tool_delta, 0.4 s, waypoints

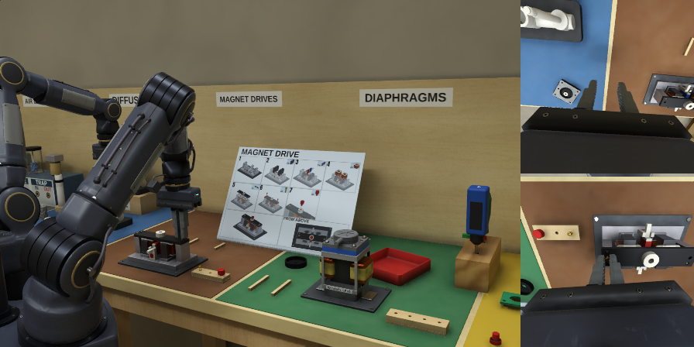R -224 406 1269, 0 100 0, -90 1 44, 8. L -465 317 1524, 0 100 0, 86 0 -52, 35. Base. Camera 499, -1 20 98, 100 4 0

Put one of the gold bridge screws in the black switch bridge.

R500500502500500501492 L500500500 B500500500
